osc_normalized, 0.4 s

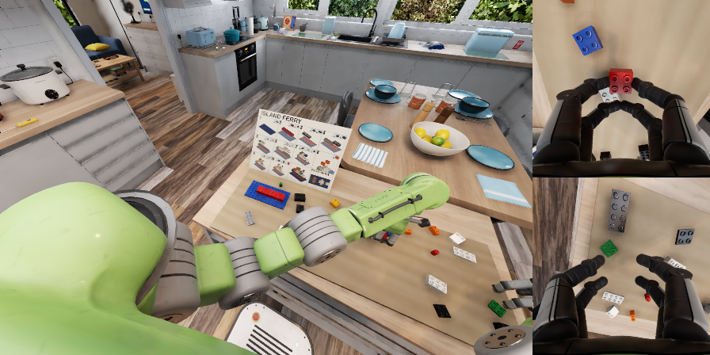R 476 -520 109, 0 0 -100, -38 93 0, 43, tips 18 -30 147, 18 29 147, -18 29 147, -18 -30 147. L 524 -185 73, 0 -1 -100, -99 -16 0, 26, tips 18 20 147, 18 -22 147, -18 -6 142, -18 6 142. Base. Camera 103 38 677, 59 31 -75, 46 -89 0

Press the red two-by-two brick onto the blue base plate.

[0.001, 0.004, 0.001, 0.000, 0.000, 0.000, 0.31, 0.000, 0.000, 0.000, 0.000, 0.000, 0.000, 0.000, 0.000, 0.000, 0.000, 0.000, 0.000, 0.001, 0.004, 0.000, 0.000, 0.000, 0.000, 0.83, 0.000, 0.000, 0.000, 0.000, 0.000, 0.000, 0.000, 0.000, 0.000, 0.000, 0.000, 0.000, -0.002, 0.374, -0.013]
